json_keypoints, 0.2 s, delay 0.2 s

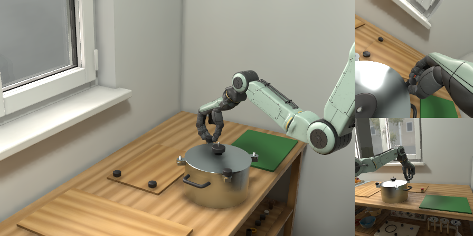R 659 -5 938, 0 0 -100, 100 6 0, 20, tips 18 36 148, 31 75 149, 8 75 149, -13 48 77. Base. Camera -448 1210 1662, 67 -64 -37, -68 -73 2
{"arm": {"points": [659.4, -4.4, 1057.6, 639.3, -5.9, 937.7, 678.9, -3.7, 937.6], "thumb": [17.6, 36.4, 148.0], "index": [31.1, 75.4, 149.4], "middle": [7.8, 74.7, 149.3], "ring": [-13.3, 48.1, 76.6]}, "base": [0.0, 0.0, 0.000]}

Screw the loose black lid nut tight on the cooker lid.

{"arm": {"points": [658.6, -4.0, 1058.5, 647.8, -1.3, 938.5, 670.2, -7.2, 938.6], "thumb": [24.6, 77.3, 130.0], "index": [28.1, 55.1, 142.0], "middle": [7.2, 55.0, 140.6], "ring": [-13.2, 48.1, 72.6]}, "base": [0.1, 0.0, 0.000]}
